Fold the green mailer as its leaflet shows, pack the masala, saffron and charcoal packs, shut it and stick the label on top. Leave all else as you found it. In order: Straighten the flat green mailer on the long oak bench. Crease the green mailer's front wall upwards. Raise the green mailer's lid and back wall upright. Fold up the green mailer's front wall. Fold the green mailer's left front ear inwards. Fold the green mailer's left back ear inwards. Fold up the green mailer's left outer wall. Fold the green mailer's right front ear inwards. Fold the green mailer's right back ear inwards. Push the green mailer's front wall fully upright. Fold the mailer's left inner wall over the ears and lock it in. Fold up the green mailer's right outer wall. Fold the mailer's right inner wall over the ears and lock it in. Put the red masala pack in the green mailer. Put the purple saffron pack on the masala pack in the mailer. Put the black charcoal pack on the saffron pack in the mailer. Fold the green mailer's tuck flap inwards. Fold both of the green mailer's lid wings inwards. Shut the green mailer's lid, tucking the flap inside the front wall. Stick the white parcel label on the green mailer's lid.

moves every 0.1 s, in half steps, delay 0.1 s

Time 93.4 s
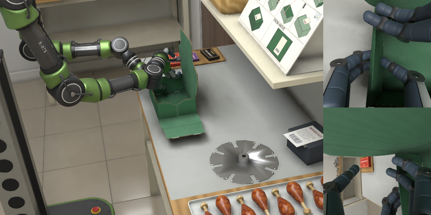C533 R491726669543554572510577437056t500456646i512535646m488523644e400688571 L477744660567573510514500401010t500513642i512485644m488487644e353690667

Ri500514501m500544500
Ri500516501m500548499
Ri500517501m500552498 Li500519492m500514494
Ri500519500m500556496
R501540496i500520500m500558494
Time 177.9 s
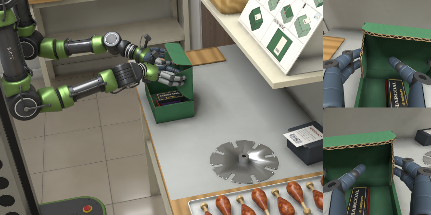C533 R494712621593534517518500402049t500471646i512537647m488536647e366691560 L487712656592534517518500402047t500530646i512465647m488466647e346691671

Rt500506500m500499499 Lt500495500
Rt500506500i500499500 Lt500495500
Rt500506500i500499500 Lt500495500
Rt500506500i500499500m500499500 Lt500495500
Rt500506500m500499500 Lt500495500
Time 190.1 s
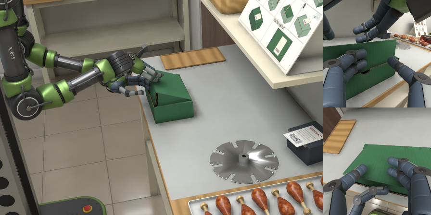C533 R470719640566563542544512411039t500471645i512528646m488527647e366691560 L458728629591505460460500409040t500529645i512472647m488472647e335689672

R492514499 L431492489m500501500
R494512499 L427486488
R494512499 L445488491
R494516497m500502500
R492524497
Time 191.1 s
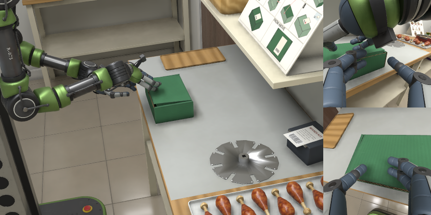C533 R468728640566563542544512411040t500471645i512528646m488528647e364691559 L445727627591505460460500409040t500529645i512472647m488472647e324686674

hold
R498504498m500502500
R498502498
hold
hold
R497464491494498497500t500505500i500495500m500496500 L488468526501500504500
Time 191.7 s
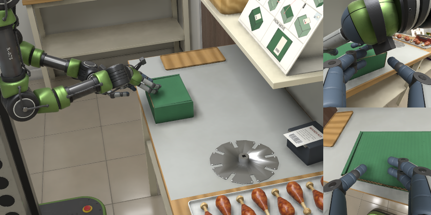C533 R468730640566563541544512411040t500471645i512528646m488528646e364691559 L445727627591505460460500409040t500529645i512472647m488472647e324686674

R497432481489496492500 L484440552502498511500
R495426467478492484500t500505500i500495500m500495500 L495440570505496521500
R491448454469490481500t500503500i500496500m500495500 L517460574507496533500
R490472446463488478500t500507498i500495499m500495499 L535480572508496540500
R493484442461486476500t500501500i500498500m500498500 L545490574509494544500
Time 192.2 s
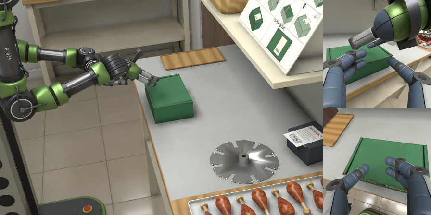C533 R467720635569562537548500412029t500477645i512523646m488523646e362690558 L445719637591516461461498408040t500529645i512472647m488472647e319685668

R495490442461486476500t500506498i500496499m500496499 L549496573511494544500
R493490444461486476500t500498501i500501501m500500501 L549498571511494546500
R491490444461486476500 L549498571511494546500
R491490444462486474500 L547496570511494546500
R491492442460488473500 L547496572511494544500
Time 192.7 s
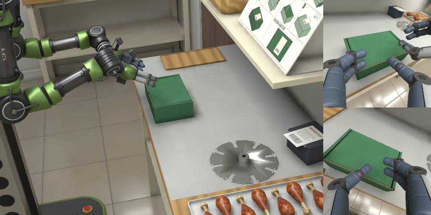C533 R466717622577558527554464424025t500479645i512521647m488521647e355689555 L456718654580550467466492406040t500529645i512472647m488472647e336689666

R491492442459488475500 L547496570511494544500
R491492442461488476500 L549496571511494544500
R491490442461486476500 L546496566509494544500
R491490442461486476500 L533496548507496532500
R489490444461486476500
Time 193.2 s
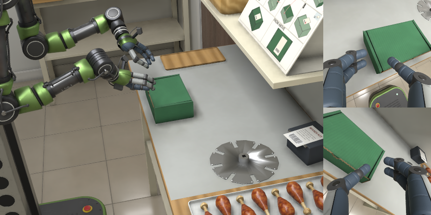C533 R465715610584550520552437442026t500478645i512521647m488521647e350688552 L465719667563573474472489405040t500529645i512472647m488472647e354691671

R489492442461488476500
R489492442460488473500
R489492442460488473500
R491492442462486474500
R491492442461486476500
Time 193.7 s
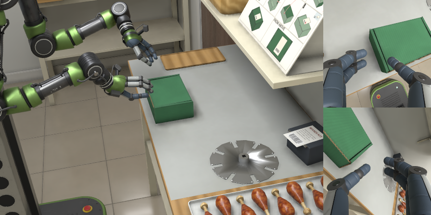C533 R463713597591538516541413471026t500478645i512521647m488521647e339685549 L467718671558578475474489404040t500529645i512472647m488472647e359690673

R491492442461488476500
R491490442459488475500
R491492444463488476500
R492494460474492484500
R495496479485496492500
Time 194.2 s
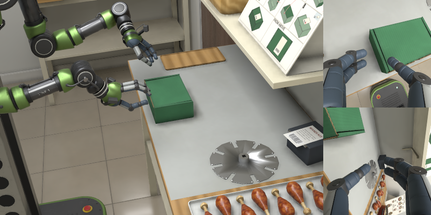C533 R462711585595526517526403500026t500478645i512521647m488521647e331682550 L467718671558578475474489404040t500529645i512472647m488472647e359690673

R497498493
hold
hold
hold
B503499500
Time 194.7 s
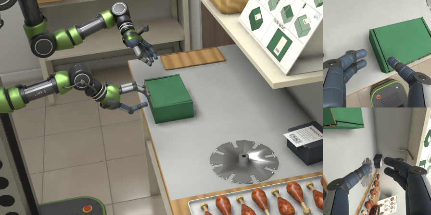C533 R462711583596524516524403505026t500478645i512521647m488521647e330681550 L467719671558578475474489404040t500529645i512472647m488472647e359690673

B513495500
B527491500
B539487500
B547484500
B550482501
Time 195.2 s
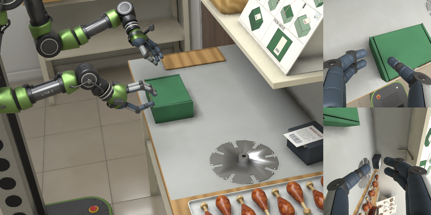C533 R474711581596524516523403505026t500478645i512521647m488521647e347681547 L479718668558578475474489404040t500529645i512472647m488472647e376690670

B549483501
B543486500
R490494500500500498500 B532489500
R488494502 B519493500
hold
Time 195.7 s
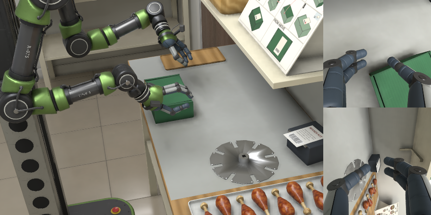C533 R499712577596525517524403505026t500478645i512521647m488521647e366681543 L505719664557578476474489404040t500529645i512472647m488472647e395691667

hold
hold
hold
hold
hold
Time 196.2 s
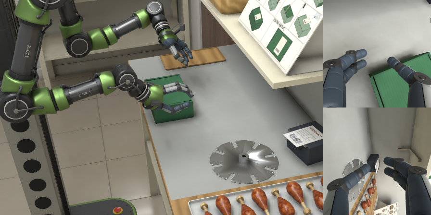C533 R499711577596524516523403505026t500478645i512521647m488521647e368681543 L504718664558578475474489404040t500529645i512472647m488472647e397690667

hold
hold
hold
hold
hold
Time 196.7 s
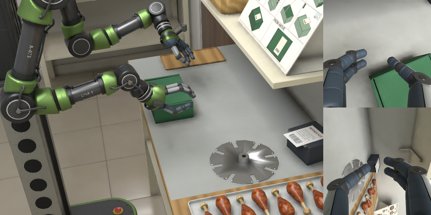C533 R500711577596524516524403505026t500478645i512521647m488521647e368681543 L505718664558578475474489404040t500529645i512472647m488472647e397690667

hold
hold
R534506477500498498500 L463500504
R570510455500496498500 L427500511
R598512435501494496500 L398500516
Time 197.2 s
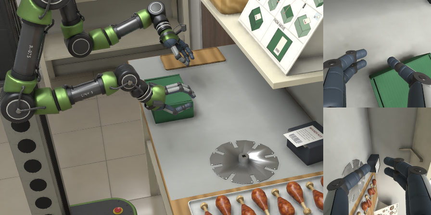C533 R501712576596524517523403505026t500478645i512521647m488521647e368682544 L504718664558578475474489404040t500529645i512472647m488472647e396691666

R605514430501492496500 L392500517
R607516428501492496500 L392500517
R607516428500494498500 L394500517
R607518428500494498500 L394500515
R607522428502494498500 L398500514
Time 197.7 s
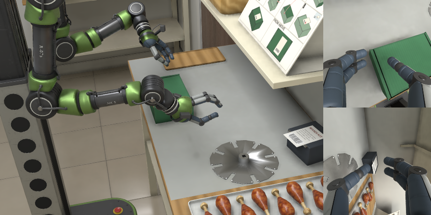C533 R525715561595521523520402505026t500478645i512521647m488521647e393690557 L480719669558578475474489404040t500529645i512472647m488472647e376689656

R605526430502494498500 L428500509
R605528430500494498500 L461500504
R604530432500494498500 L486500502
R604532432500494498500 L496500501
R604534432501494496500
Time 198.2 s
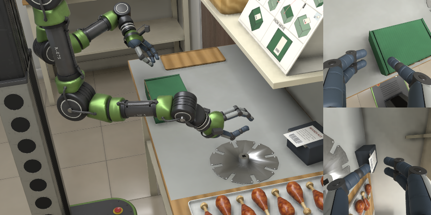C533 R548722546594519528518402505026t500478645i512521647m488521647e418690552 L468719670558578475474489404040t500529645i512472647m488472647e371688651

R597532437501494496500
R566520454
R532508475
hold
hold
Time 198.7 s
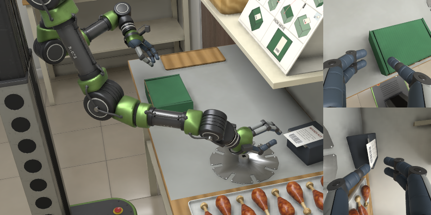C533 R564727536594517531516401505026t500478645i512521647m488521647e433687547 L469719670558578475474489404040t500529645i512472647m488472647e371688651

hold
hold
hold
hold
R500500502
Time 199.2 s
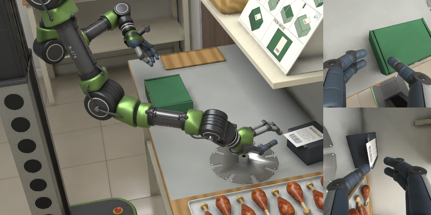C533 R564727536594517531516401505026t500478645i512521647m488521647e434687546 L469719670558578475474489404040t500529645i512472647m488472647e371688651

hold
hold
hold
R514516504501498496500
R529536509504498490500
R544546513504496486500
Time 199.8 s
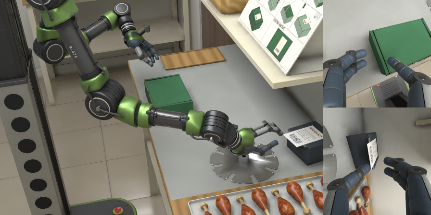C533 R566728536594516531515401505026t500478645i512521647m488521647e434686546 L468719670558578475474489404040t500529645i512472647m488472647e371688651

R550546514504498488500
R550530514501498492500
R546514516501500496500
R536504514
R526500512
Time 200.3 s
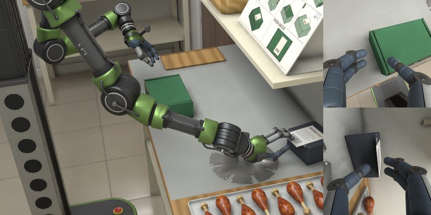C533 R576736539594509533508400503026t500478645i512521647m488521647e447681544 L469719670558578475474489404040t500529645i512472647m488472647e371688651

hold
hold
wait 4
R498496500
hold
R498496500
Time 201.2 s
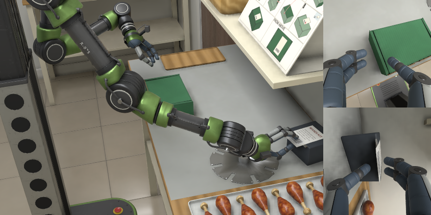C533 R579736540594509533508400503026t500478645i512521647m488521647e451679543 L469719670558578475474489404040t500529645i512472647m488472647e371688651

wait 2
Rt500505500i500494500m500494500
hold
Rt500505500i500494500m500494500
Rt500505500i500494500m500494500
Rt500505500i500494500m500494500
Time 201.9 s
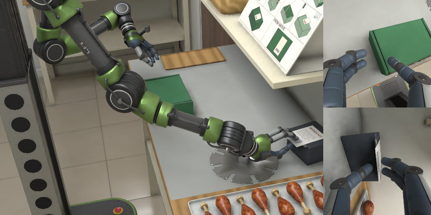C533 R579736540594509533508400503013t500484645i512515647m488514647e451679543 L469719670558578475474489404040t500529645i512472647m488472647e371688651

Rt500505500i500494500m500494500
Rt500505500i500494499m500494499
Rt500505500i500494499m500494499
Rt500505500i500497500m500499500
Rt500503500i500499500m500499500
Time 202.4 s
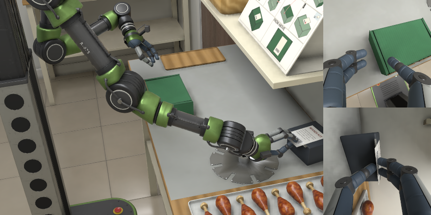C533 R579735540594509533508400503000t500491645i512508647m488508647e451679543 L469719670558578475474489404040t500529645i512472647m488472647e371688651

Rt500502498i500497498m500497498
Rt500505497i500494497m500494497
Rt500507496i500493497m500492497
Rt500506497
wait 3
Rt500505498
R494494499
R492488499
R485474495
R475458494
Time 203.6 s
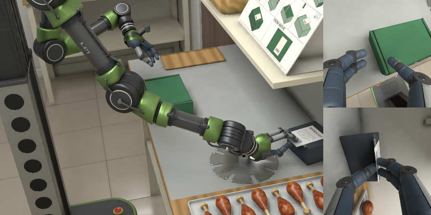C533 R579734540594509533509400503000t500493645i512507646m488507647e450680544 L469719670558578475474489404040t500529645i512472647m488472647e371688651

R459436487t500507497
R448410483
R436402496
R420410519500502500500
R408432546500502502500
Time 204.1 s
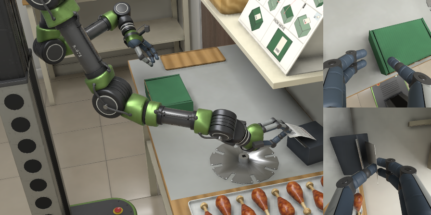C533 R571721538594509533509400503000t500493645i512506646m488506646e438685546 L468719670558578475474489404040t500529645i512472647m488472647e371688651

R401454571500504502500
R401472585500504502500
R400482593500504502500
R402488594500504502500
R402490594500504502500
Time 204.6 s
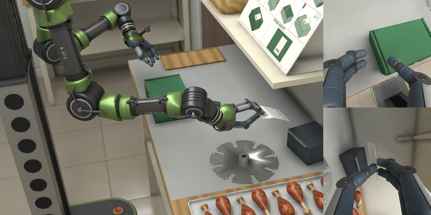C533 R551712552595512530511401503000t500493645i512506646m488506646e416690553 L469719670558578475474489404040t500529645i512472647m488472647e371688651

R402490594499504504500
R402490594499504504500
R402492594499504504500
R400494593
R400494593500502502500
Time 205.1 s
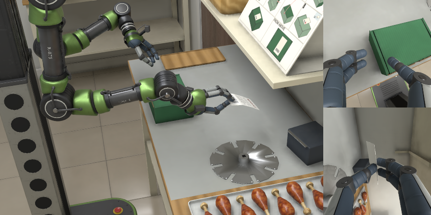C533 R528710574595516526515401504000t500493645i512506646m488506646e390689553 L469719670558578475474489404040t500529645i512472647m488472647e371688651

R402496594499504504500
R402500592499504504500
R402502592499504504500
R402504592499504504500
R402504594499504504500
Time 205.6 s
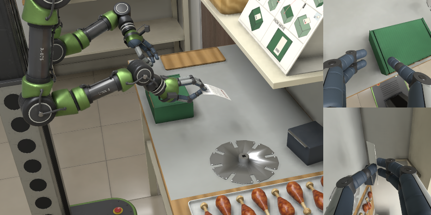C533 R510710592596518523518402504000t500493645i512506646m488506646e382686543 L468719670558578475474489404040t500529645i512472647m488472647e371688651

R402506594499504504500
R402506594499504504500
R402506594499504504500
R404506594499504504500
R404506594499504504500
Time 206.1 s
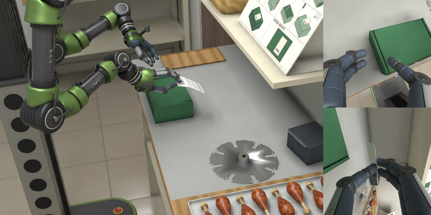C533 R489711612596521519521402504000t500493645i512506646m488506646e391686530 L468719670558578475474489404040t500529645i512472647m488472647e371688651

R402508596499504504500
R419506578499502504500
R448502548
R476500521
hold
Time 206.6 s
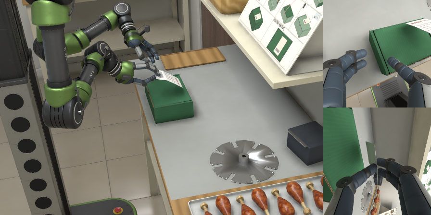C533 R471713629596523517523403504000t500493645i512506646m488506646e403689536 L469719670558578475474489404040t500529645i512472647m488472647e371688651

hold
hold
hold
hold
R500500500
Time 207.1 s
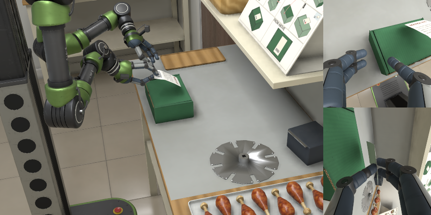C533 R470713630596524517524403504000t500493645i512506646m488506646e404689537 L469719670558578475474489404040t500529645i512472647m488472647e371688651

R500502500
hold
R500500498
hold
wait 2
R500524500
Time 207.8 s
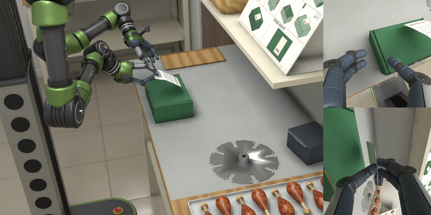C533 R471713630596524517524403504000t500493645i512506646m488506646e404689537 L469719670558578475474489404040t500529645i512472647m488472647e371688651

R500548502 L501500494500500502500
R500562500499502504500 L520500465503502509500
R502560500499500508500 L541500432503504517500
R502550500497500516500 L558498406505508521500
R502542500497500520500 L563498397504508523500
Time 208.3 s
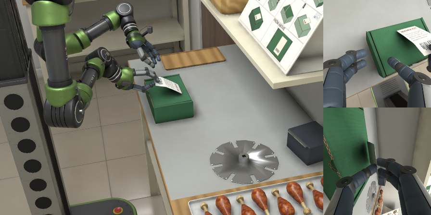C533 R471723630595526516526404505000t500493645i512506646m488506646e404689538 L473719663552582476473489404040t500529645i512472647m488472647e373689656

R502528500497500518500 L564498393506508523500
R500518498498500512500 L564500391506508525500
L564500391504508525500
R498504498 L562506391504506523500
L551528397503506517500
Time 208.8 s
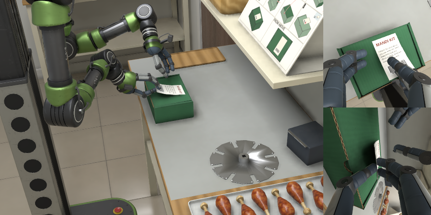C533 R471728630592536516535407506000t500493645i512506646m488506646e403689539 L485720644537590477470488405040t500529645i512472647m488472647e386691664

R498500500 L535548406502504511500
L518554438
L505546468
L500536490
Rm500493497 L498530498
